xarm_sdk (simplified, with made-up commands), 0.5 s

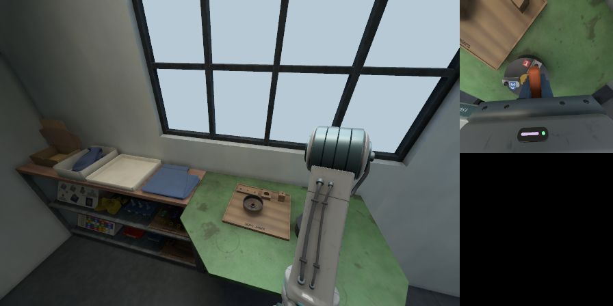R 472 -327 163, 1 -1 -100, 36 -93 1, 15. Base. Camera 12 137 736, 84 -13 -53, -15 -99 0
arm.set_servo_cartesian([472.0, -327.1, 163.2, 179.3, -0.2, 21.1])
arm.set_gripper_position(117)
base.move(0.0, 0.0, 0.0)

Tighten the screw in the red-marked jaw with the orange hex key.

arm.set_servo_cartesian([470.6, -327.2, 171.1, 179.6, 0.0, 25.9])
arm.set_gripper_position(0)
base.move(-0.1, 0.0, 0.0)
